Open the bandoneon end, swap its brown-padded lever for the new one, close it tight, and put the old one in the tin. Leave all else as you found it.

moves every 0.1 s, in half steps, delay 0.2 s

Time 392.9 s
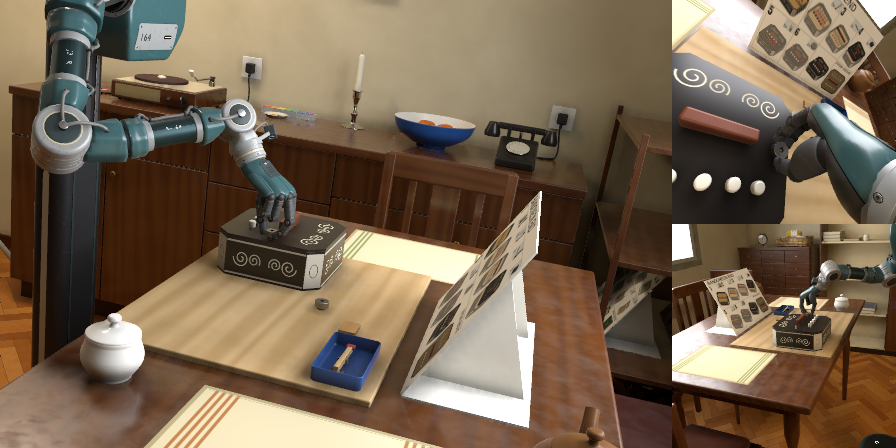C516 R480610609500600501581500441015t511530624i526559626m505561625r490543556l478541551e385572580

R498498504498520501500
Rt514520494i496487495m500495498
hold
hold
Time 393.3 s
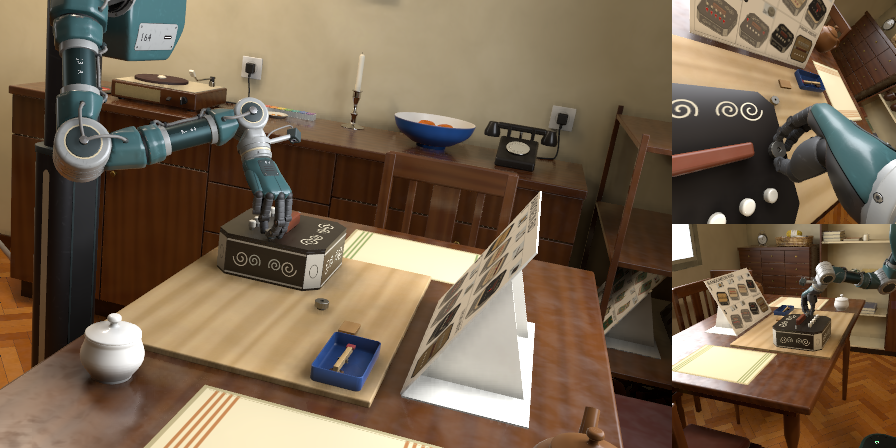C516 R479610608500600500558500418013t511530624i525560626m506557624r490543556l478541551e391578590

hold
hold
R502500506
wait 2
R501498504500498500500t508511498i498492498m500498499
R501498504500496500500t501501500i500499500m500499500
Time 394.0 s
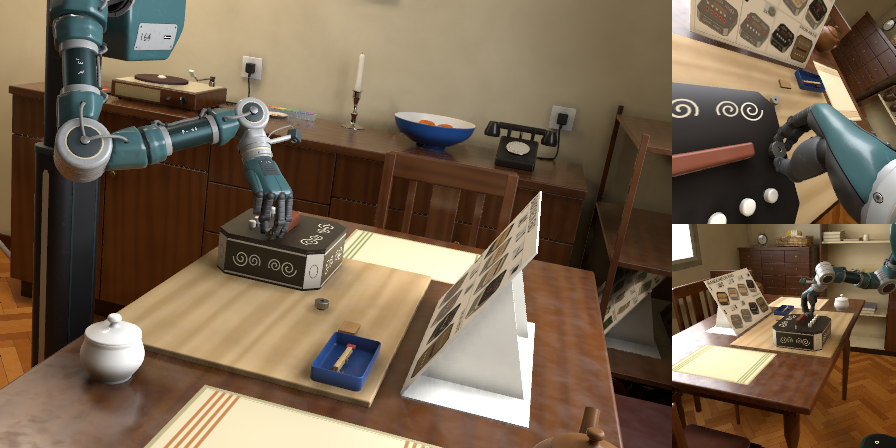C516 R479610608500600500558500419014t511530624i525561626m506557624r490543556l478541551e392578590

R501500504500496500500t500499500i500501500m500501500
Rt501499500i500502500m500502500
Rt501498500i500502500m500503500
Rt501498500i500503500m500503500
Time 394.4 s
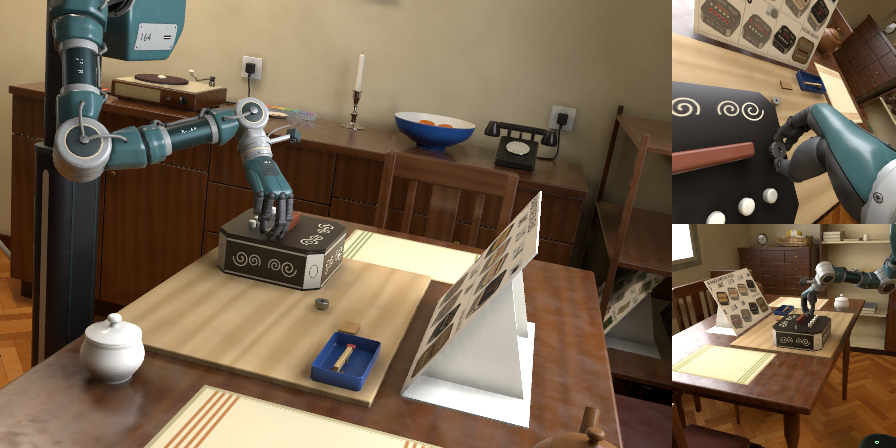C516 R479610608500600500560500420016t509529624i525562626m505558624r490543556l478541551e391578590

Rt503493499i499508499m500510500r500498502l500499502
Rt504493499m501512500r500498506l500498505
R500498503t504496500m501511500r500500505l500499504
Rt502500501m501503501r500499503
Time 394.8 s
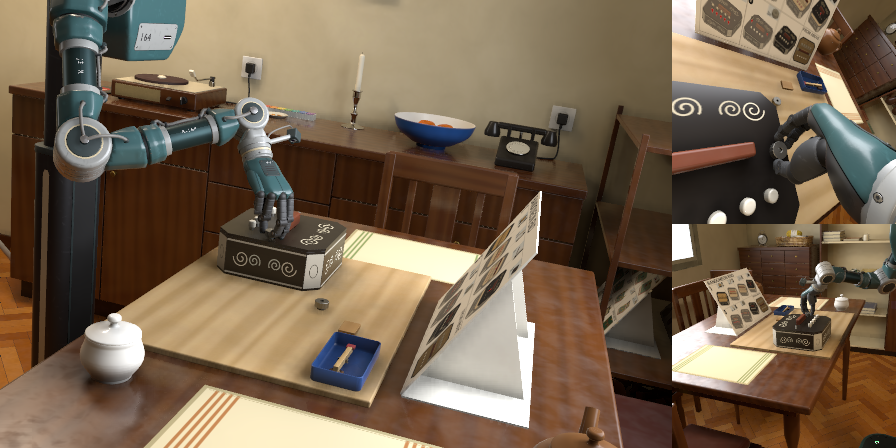C516 R479610608500600500560500420024t511526624i525566626m505563624r490542556l478541551e392578590

R498494501t501502501r500500502l500500502
R498476501t501502500i500499500r500500502
R506454495500496500500t501499500i500501500m500501500r500500502
R528440474500482500500r500500502l501500502
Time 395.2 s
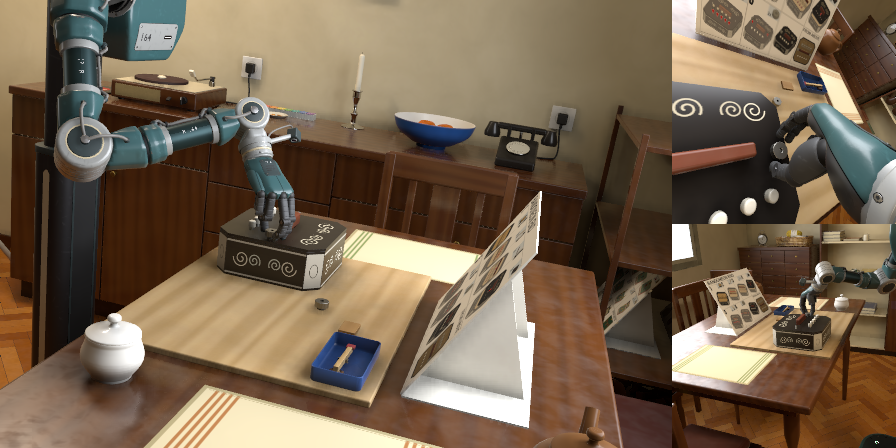C516 R479609608500600500560500420034t514522625i524571625m506572625r490540562l478540556e392578590

R547442450500468500500r500500502
R561462430500456500500r500500502
R568488422500450500500l500500501
R569508421500450500500e508454451
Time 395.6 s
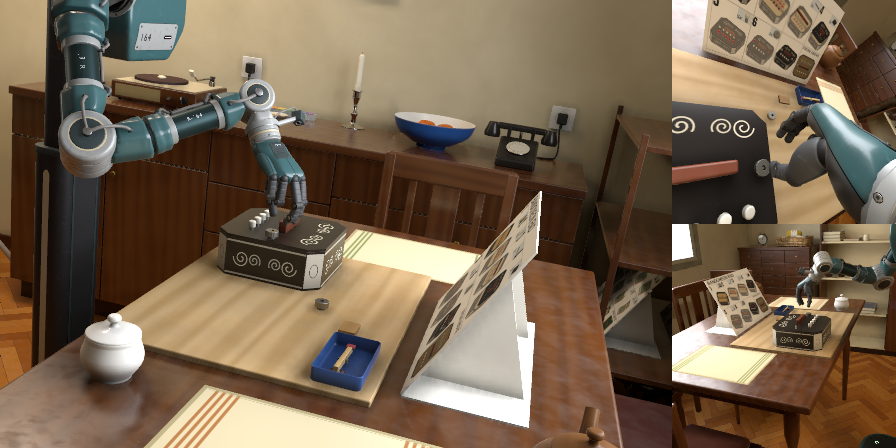C516 R485598603500600500570500428036t515521624i524572625m506572625r490541564l479540558e395573584

R567524425500452500500l500499501
R558554435499458498500r500500501
R544582450500468497500
R527596470502480499500
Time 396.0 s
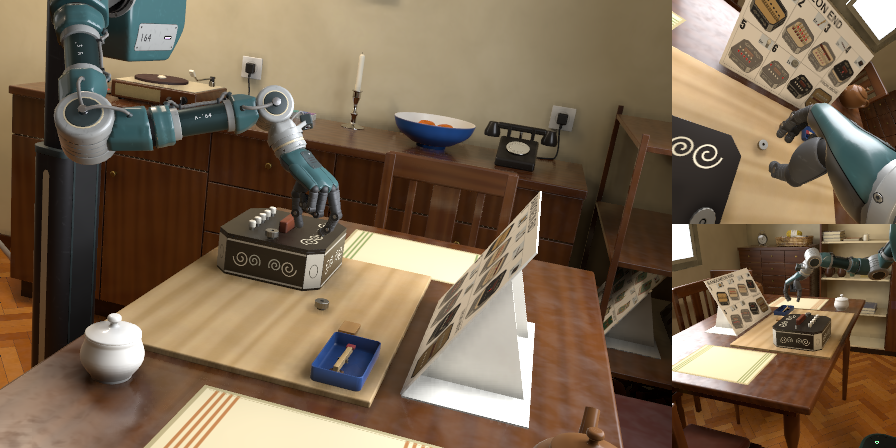C516 R500599586499600500591501458036t515521625i524572625m506572625r490541565l479539559e398564574

R513592484500488497500
R505572496
R498548501
R497526503
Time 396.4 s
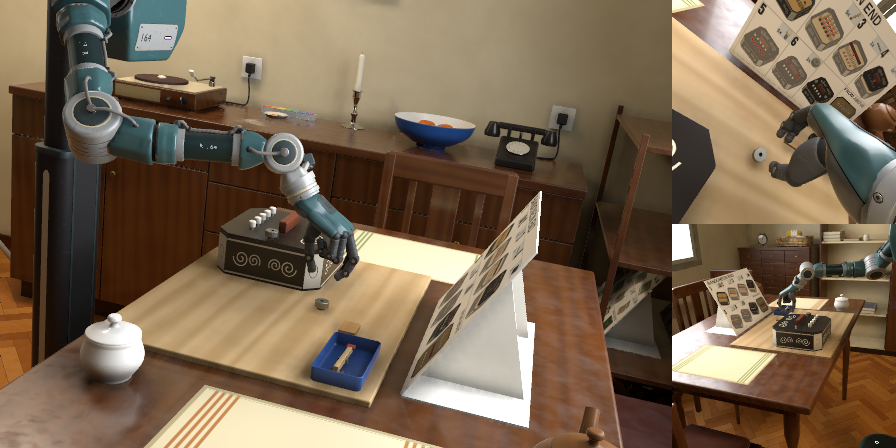C516 R507617577499600500597501474036t515521625i524572625m506572625r490541566l479539560e401564576

R498514504
R498506504
hold
hold
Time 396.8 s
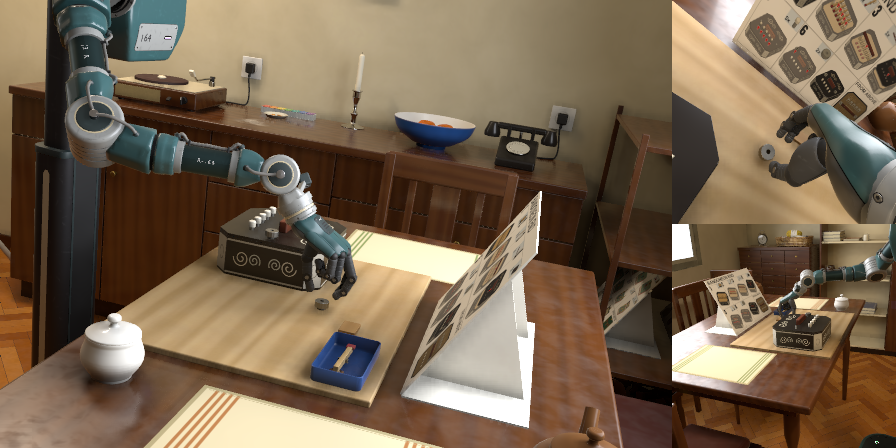C516 R507624577500600500597500475036t515521625i524572625m506572625r490541566l479539560e401566578

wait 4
R497498503
hold
R498500501
hold
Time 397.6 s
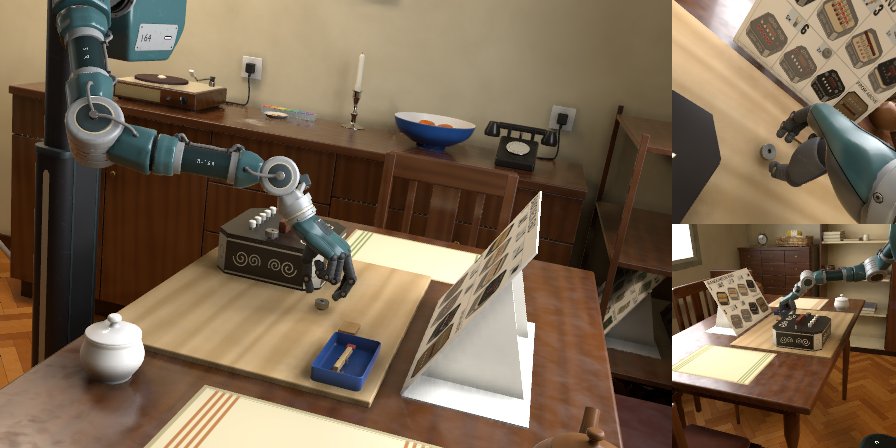C516 R507625577500600500597500475036t515521625i524572625m506572625r490541566l479539560e400567578

R500500503
R502510509498500501500
R502520512
R501524510
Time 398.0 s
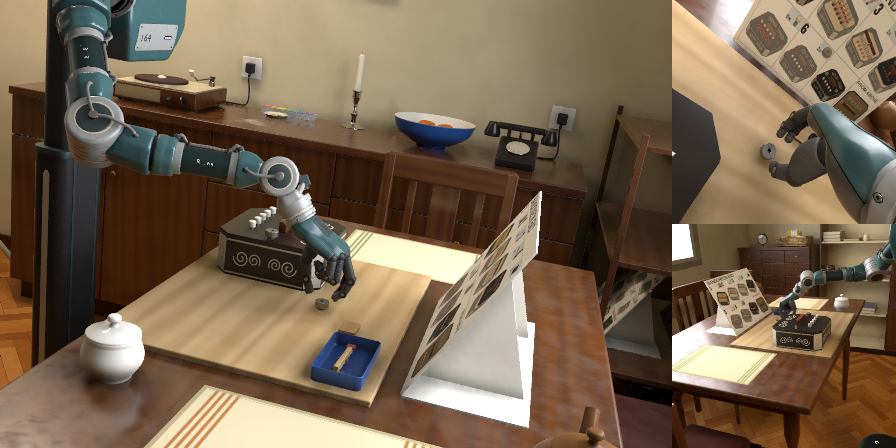C516 R507625577500600500597500475036t515521625i524572625m506572625r490541566l479539560e400567578

R498520504t500504500i500496500m500497500
R498514504t500506500i500495500m500495500
R500508503i500495500m500495500
R500504503t500505500i500495500m500495500
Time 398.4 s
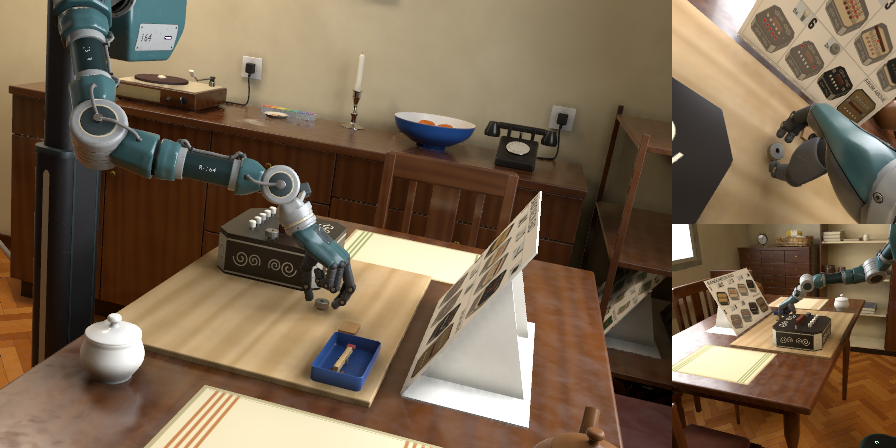C516 R507630578499600500597500475035t515522625i524571625m506572625r490541566l479539560e402568580

Rt500505500i500495500m500495500
Rt500505500i500495500m500495500
R498498501t500500499i500499500m500495500
Rm500495500
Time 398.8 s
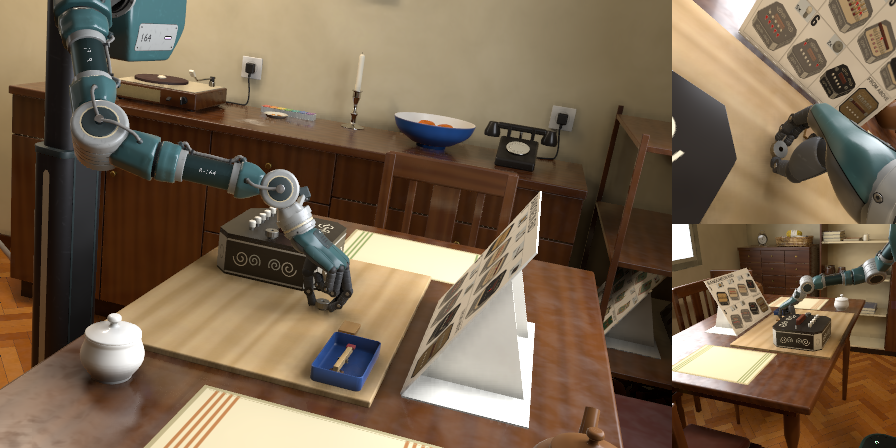C516 R508631579500600500597500475022t515528625i524565626m506565625r490541566l479539560e402568581

Rt500507498i499496499m500498499
Rt501514497i499493498m500497498r500500497l500501498
Rl501500497
Rt502514497i499493498m500495498r500500497l501501497
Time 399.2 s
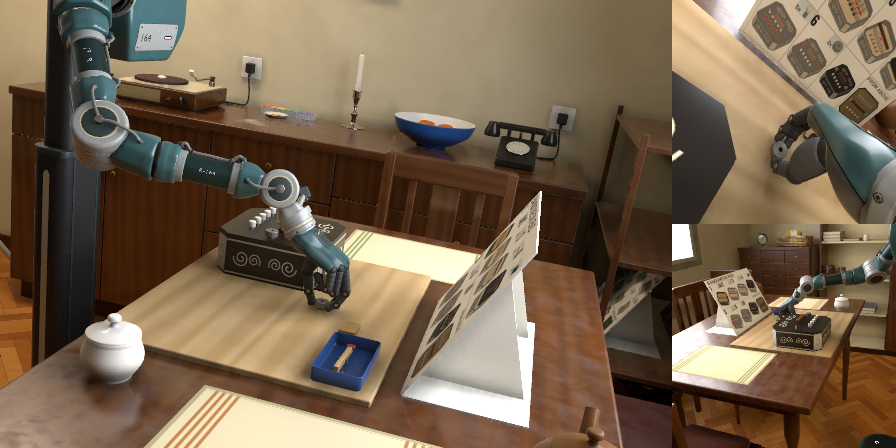C516 R508631578500600500597500475020t515527624i524564626m506561626r490541566l479539560e402568581

Ri498492498r500500497l501501497
hold
Rr500500497l500500498
R500492503r500500497l500500498
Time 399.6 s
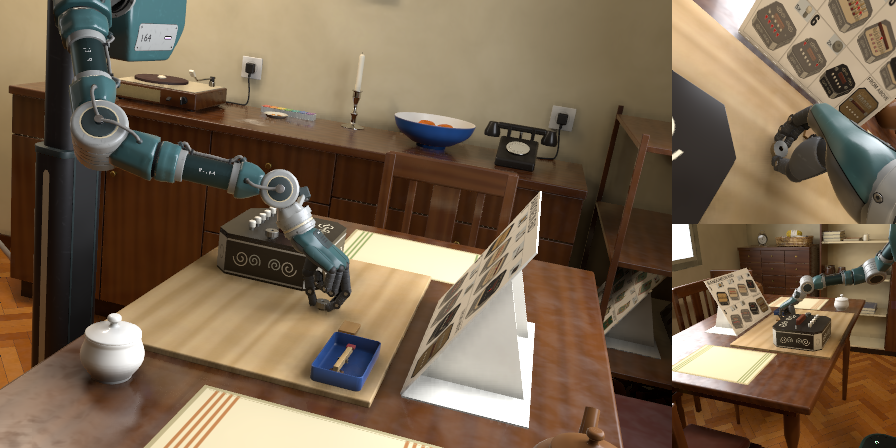C516 R507631578500600500597500475018t515530624i524564626m507562625r490541563l479540556e402568581

R500470503
R500440503500498500500i499491497r500501497l500501498
R498408507500492500500e496470467
R496388514500486500500e498460460
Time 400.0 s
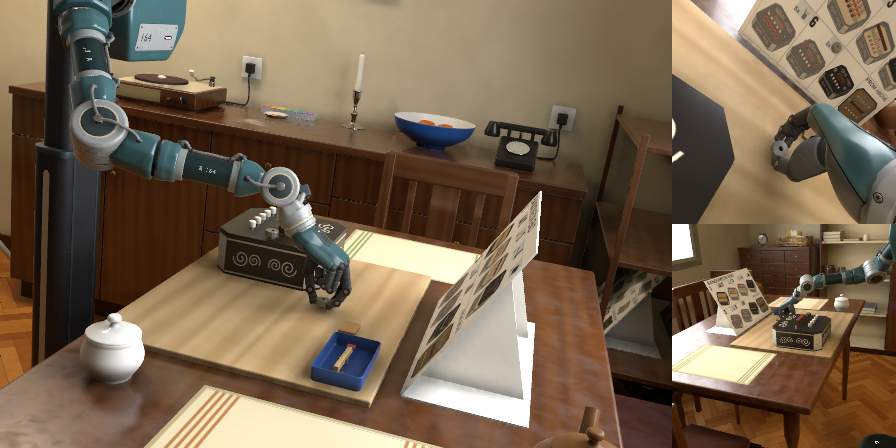C516 R508629578500600500597500475018t515530624i524564626m507562625r491541559l479540554e401568580

R495386522500474500500t502515496r499501498l500501499
R493398535501458502500t503517495i498491497m499493497l500501499
R489428552501436502500t503518494i498490497r499501499
R485458563501418502500t503519494i498489497m499492497r500501499
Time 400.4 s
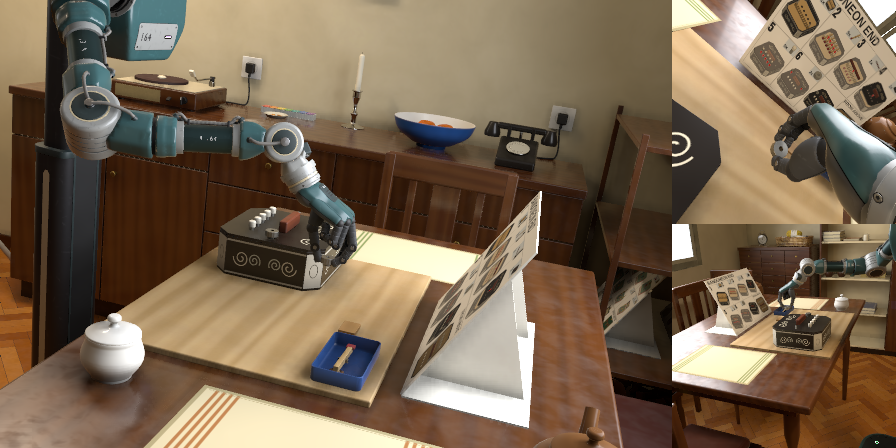C516 R507607581500600499599500485017t515530624i525563626m507562625r490542557l479541552e400561573

R483482570501410502500
R483494570501408502500
R483500572501406502500
R483500572501406502500
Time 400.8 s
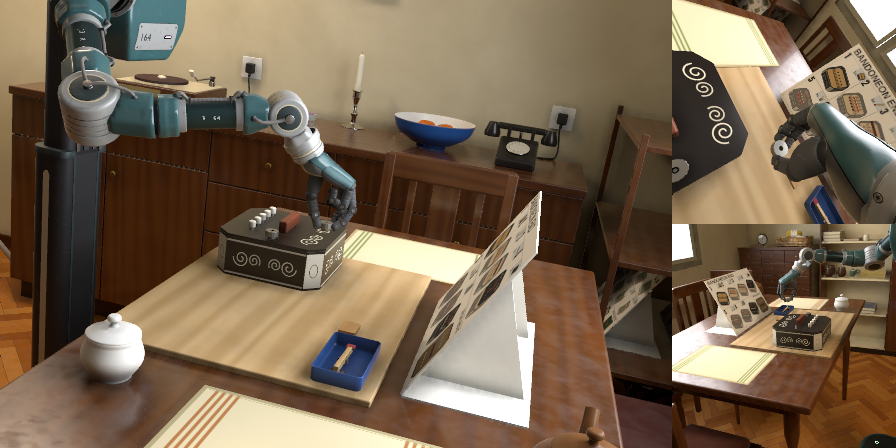C516 R504597592500600499592501539016t515531624i525563626m506562625r490543556l478542551e402554568

R484498574503406500500
R483500572501406502500
R483500572501406502500
R483498572501406502500
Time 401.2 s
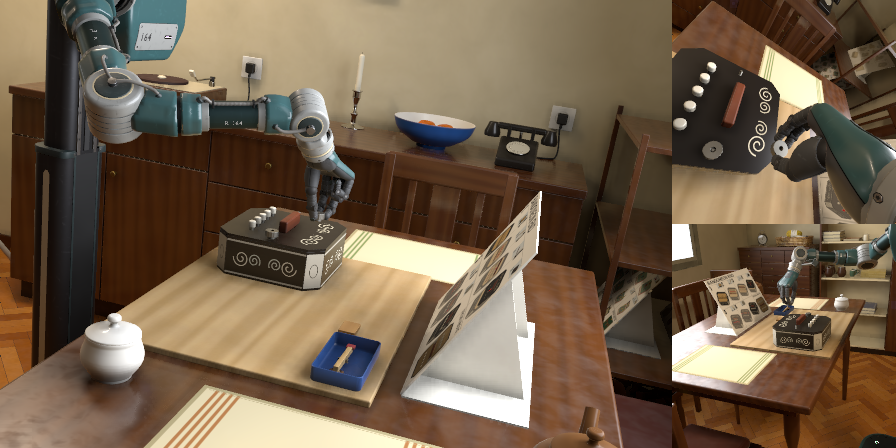C516 R500597607500600499546501589016t515531624i525563626m506561625r490543556l478542551e412553572

R483498572501406502500
R483500572501406502500
R483500572500406503500
R483498572500408503500e573458559
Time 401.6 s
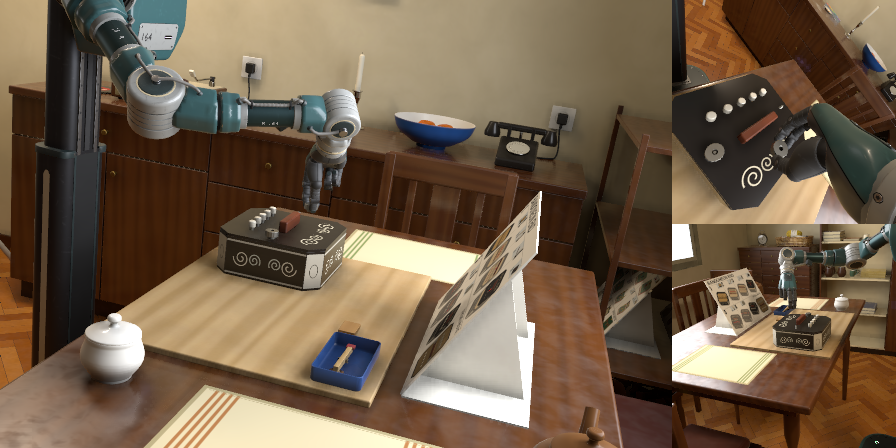C516 R497597622500600500479500598016t515531624i525563626m506561625r490543556l478542551e426550581

R483498572501408502500e572438551
R483498570500408500500e569432557
R481500571500408500500e562440568
R482502568498410501500t502518494i497488496e552454577
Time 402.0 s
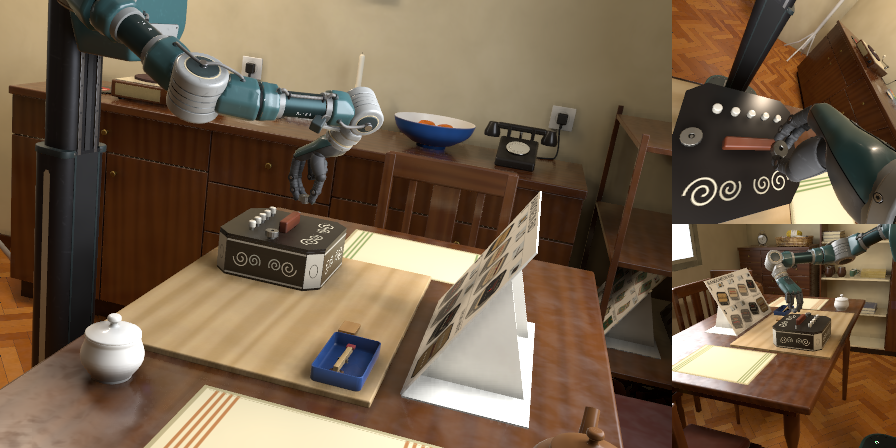C516 R493597637500600500421500561016t515531624i525563626m506561625r490543556l478542551e441542593

R485508563500418503500e536476577
R486514554501430502500e526494567
R488520536500454500500e512506545
R493520519500476500500e503514529
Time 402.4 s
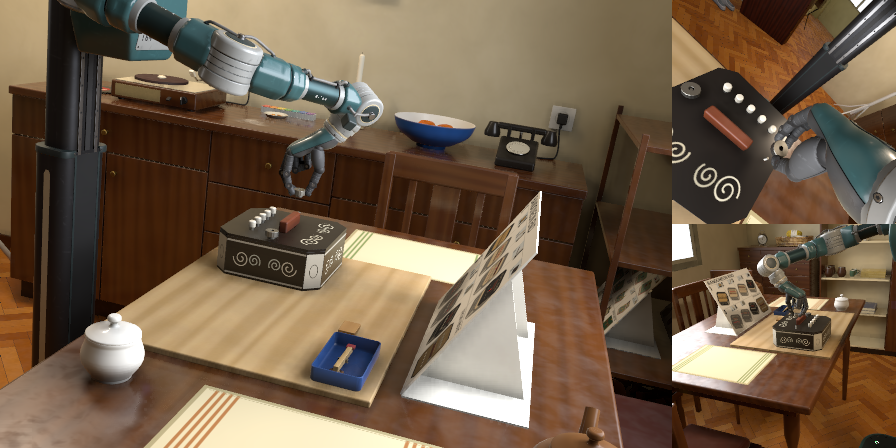C516 R489598651500600500400500500016t515531624i524563626m506561625r490543556l478542551e452532608

R495518507500490500500e499516517
R498512501
hold
hold
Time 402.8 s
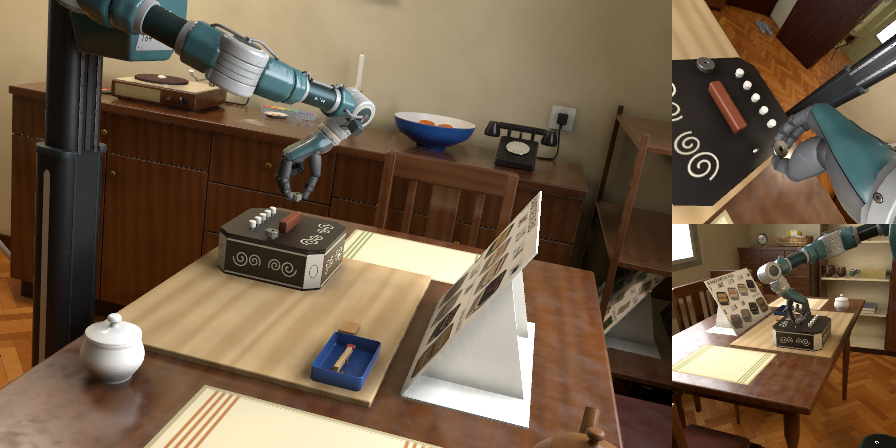C516 R488602656499600500403499476017t515531624i524563626m506561625r490543556l478542551e453535615

R497500500
R502504490
R508508478
R509508477502502499500
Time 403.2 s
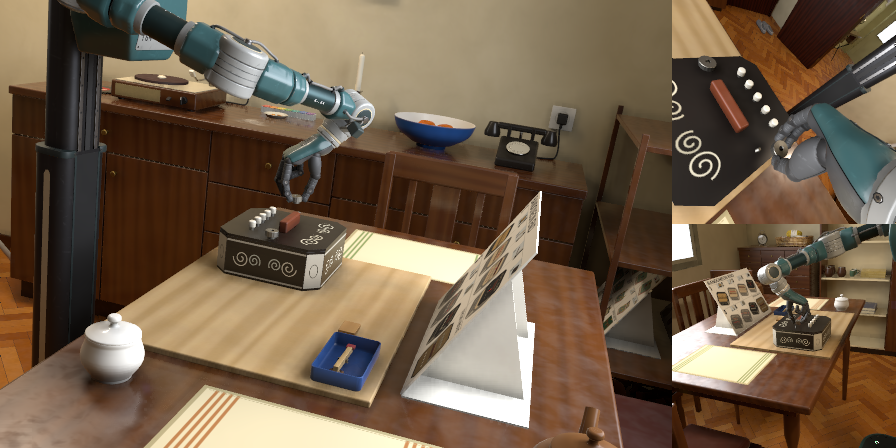C516 R488603655500600500403500477017t515531624i524563626m506561625r490543556l478542551e453535615

R506510482
R501512492
R499514498t501518495
R500512503
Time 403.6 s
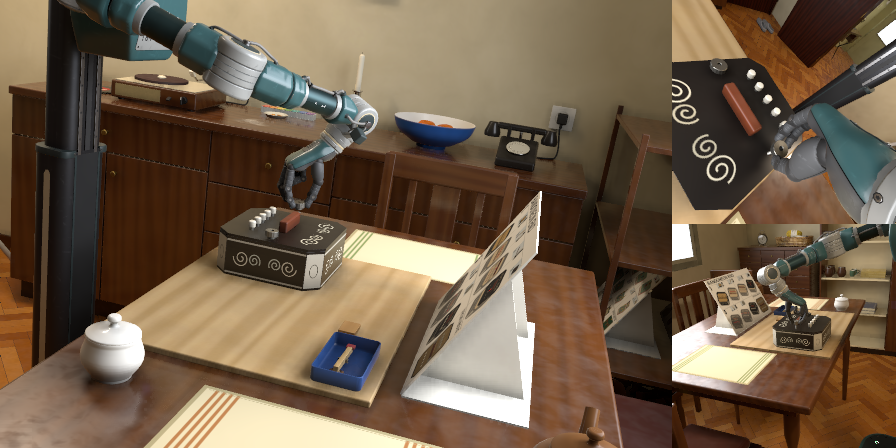C516 R490605651500600500403500477017t515531624i524563626m506561625r490543556l478542551e452535613

R500510503
hold
hold
R500502503
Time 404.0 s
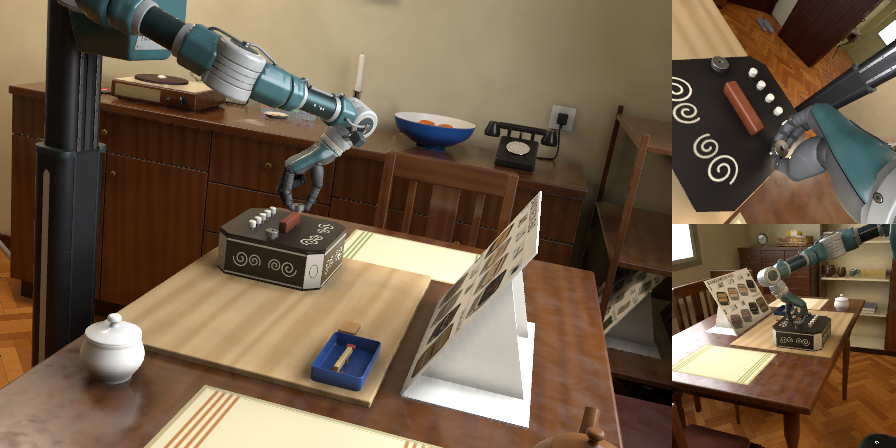C516 R490607651500600500403500477016t514531624i524563626m505561625r490543556l478542551e452536614

R500496503
R501494502500498500500
R503496500
R501500502
